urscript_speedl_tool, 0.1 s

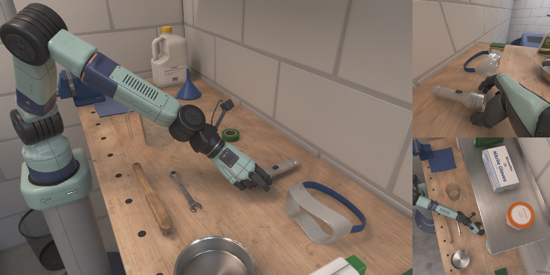R 123 490 624, 51 79 34, 55 0 -84, 58, tips 15 10 124, 24 83 125, 6 84 125, -10 40 66, -21 39 59. Camera 518, -1 51 86, 100 2 0

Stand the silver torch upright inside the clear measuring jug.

speedl(in_tool([0.000, 0.000, 0.000, 0.00, 0.00, 0.00]), a=5)
rq_move(126)
set_thumb([0.000, 0.000, 0.000])
set_index([0.000, -0.010, 0.000])
set_middle([0.000, -0.010, 0.000])
set_ring([0.000, 0.000, 0.000])
set_little([0.000, 0.000, 0.000])
